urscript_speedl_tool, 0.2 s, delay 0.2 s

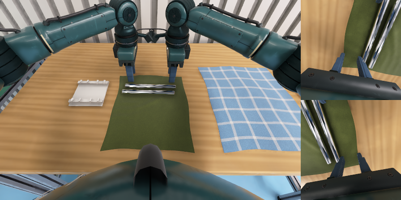R 77 340 422, 0 100 1, 4 -1 100, 38. L -70 342 427, 1 100 -1, -4 -1 -100, 38. Base. Head 0 49. Camera 369, 0 75 66, 100 0 0

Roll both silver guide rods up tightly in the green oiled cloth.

speedl(in_tool([0.000, 0.002, 0.021, 0.00, 0.00, 0.00]), a=5) # right
rq_move(166) # right
speedl(in_tool([0.000, -0.002, 0.023, -0.01, -0.04, 0.00]), a=5) # left
rq_move(167) # left
set_base([0.000, 0.000, 0.00])
set_head([0.00, 0.00])
